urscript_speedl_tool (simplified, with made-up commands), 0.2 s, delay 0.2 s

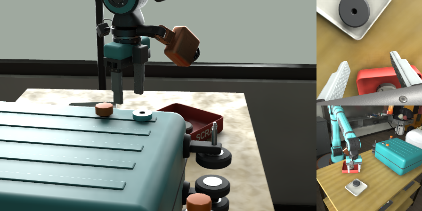R -67 390 1117, 1 100 0, 55 0 84, 67. Camera 463, 0 35 94, 100 0 0

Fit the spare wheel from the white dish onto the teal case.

speedl(in_tool([0.084, -0.013, 0.045, 0.04, 0.01, 0.03]), a=5)
rq_move(100)
